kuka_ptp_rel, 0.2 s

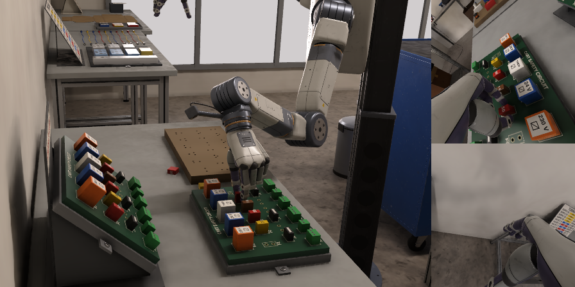R joints 114 27 -97 92 -102 78 -112, 614 -64 327, 0 0 -100, 100 0 0, 96, tips 15 -12 123, 21 106 124, 4 106 125, -13 107 122, -28 104 102. L joints 8 33 52 88 -22 -102 58, 255 751 47, 0 1 -100, 54 -84 -1, 9, tips 15 -30 124, 15 -64 126, 6 -44 66, -10 -42 59, -22 -41 54. Torso joints 726. Base. Camera 149 1815 554, 14 -93 -35, -99 -17 4

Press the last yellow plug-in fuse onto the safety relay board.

L: PTP_REL {A1 0.33, A2 0.56, A3 -0.01, A4 0.62, A5 -0.02, A6 -1.08, A7 -0.64}
L: SET_middle({middle_x 0.0, middle_y 0.0, middle_z 2.2})
L: SET_ring({ring_x 0.0, ring_y 0.7, ring_z 1.9})
L: SET_little({little_x -0.1, little_y 0.2, little_z 1.6})
